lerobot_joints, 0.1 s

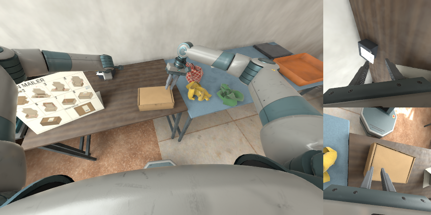R joints 75 31 -82 84 94 -79 42, 648 -110 118, -12 30 -94, -12 94 32, 28. L joints 92 34 -118 87 -135 70 0, 804 344 140, 56 42 -71, -74 -14 -66, 62. Torso joints 763. Base. Head -6 57. Camera 127 -7 675, 54 -5 -84, -10 -100 0
{"right_j1.pos": 74.9, "right_j2.pos": 31.2, "right_j3.pos": -82.4, "right_j4.pos": 83.7, "right_j5.pos": 93.8, "right_j6.pos": -78.7, "right_j7.pos": 41.8, "right_grip.pos": 22, "left_j1.pos": 92.4, "left_j2.pos": 33.7, "left_j3.pos": -118.4, "left_j4.pos": 87.2, "left_j5.pos": -134.7, "left_j6.pos": 70.5, "left_j7.pos": -0.3, "left_grip.pos": 48, "t1.pos": 762.9, "forward.pos": 0.0, "left.pos": 0.0, "turn_left.pos": 0.0, "pan.pos": -5.6, "tilt.pos": 56.8}

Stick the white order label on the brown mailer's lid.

{"right_j1.pos": 73.3, "right_j2.pos": 31.8, "right_j3.pos": -80.2, "right_j4.pos": 79.5, "right_j5.pos": 99.4, "right_j6.pos": -80.1, "right_j7.pos": 25.1, "right_grip.pos": 16, "left_j1.pos": 90.1, "left_j2.pos": 34.3, "left_j3.pos": -122.4, "left_j4.pos": 79.2, "left_j5.pos": -144.5, "left_j6.pos": 59.2, "left_j7.pos": -7.8, "left_grip.pos": 48, "t1.pos": 764.1, "forward.pos": -0.1, "left.pos": 0.0, "turn_left.pos": 0.0, "pan.pos": -5.6, "tilt.pos": 56.8}
